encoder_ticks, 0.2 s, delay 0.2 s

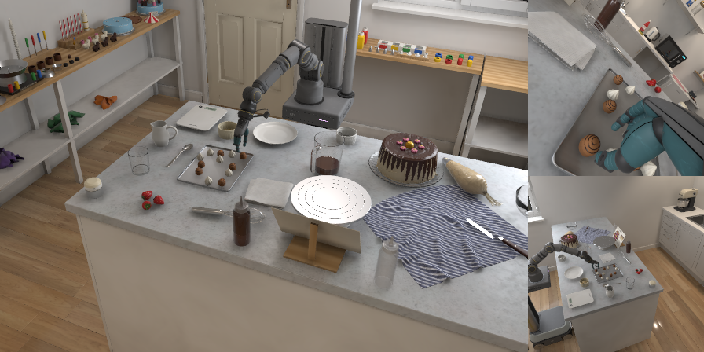R joints -3 46 -23 72 32 30 -22, 658 -102 59, 0 0 -100, 99 -16 0, 22, tips 13 15 105, 13 63 106, 5 37 62. Torso joints 576. Base. Camera 2304 654 1162, -77 -30 -57, -38 93 1
2014,2573,1788,2863,2415,2389,1799,22,13,15,105,13,63,106,5,37,62,576,0,0,2048

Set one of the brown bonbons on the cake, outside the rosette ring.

2015,2574,1792,2868,2417,2382,1796,22,13,15,105,13,64,106,5,37,61,576,0,0,2048
